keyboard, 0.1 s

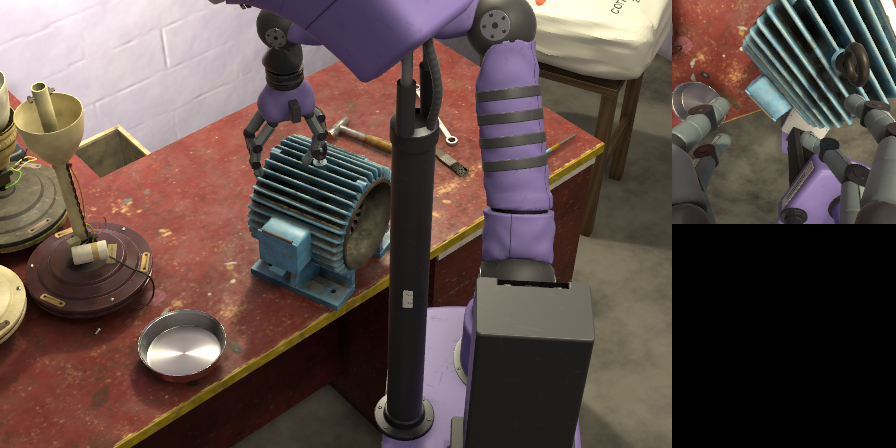R -100 1178 1442, 0 100 0, 94 0 35, 98, tips 18 -54 147, 18 60 147, -18 23 147, -18 -60 146. Camera 1485, -1 68 73, 100 2 0

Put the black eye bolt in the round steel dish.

> d3 r3 w5 e11 x19 thumb 0 2 0 index 0 -5 0 ring 0 4 0
